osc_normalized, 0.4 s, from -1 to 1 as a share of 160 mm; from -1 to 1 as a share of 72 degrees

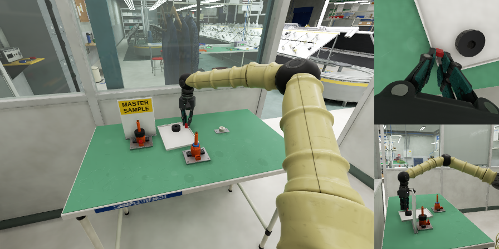R 832 -520 39, 1 0 -100, 75 67 1, 15. Camera 125 -51 531, 71 -47 -52, -55 -83 0

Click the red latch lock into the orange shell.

[-0.208, 0.093, 0.245, 0.003, 0.002, -0.228, 0.88]
